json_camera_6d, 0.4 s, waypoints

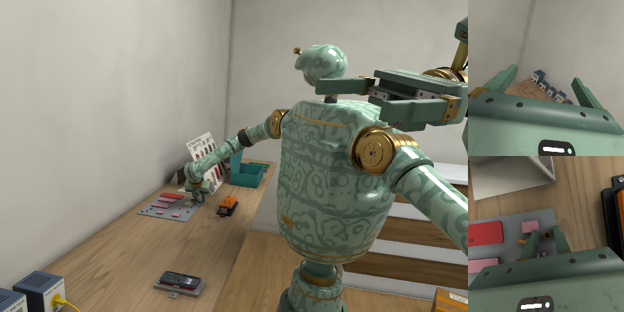R -168 209 1539, 3 70 71, 99 10 -14, 30. L 143 -70 375, -94 9 -32, -33 -40 86, 110. Base. Camera 608, 6 -97 -24
{"right": {"position": [-0.168, 0.209, 1.539], "rotation": [0.170, -0.708, 0.686, 0.985, 0.101, -0.140], "gripper": 0.030}, "left": {"position": [0.143, -0.070, 0.375], "rotation": [0.050, -0.913, -0.404, -0.331, -0.397, 0.856], "gripper": 0.110}, "base": [0.000, 0.000, 0.000]}

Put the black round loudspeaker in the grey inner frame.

{"right": {"position": [-0.167, 0.209, 1.539], "rotation": [0.170, -0.708, 0.686, 0.985, 0.102, -0.139], "gripper": 0.013}, "left": {"position": [0.143, -0.070, 0.375], "rotation": [0.051, -0.913, -0.404, -0.333, -0.397, 0.856], "gripper": 0.110}, "base": [0.000, 0.000, 0.000]}
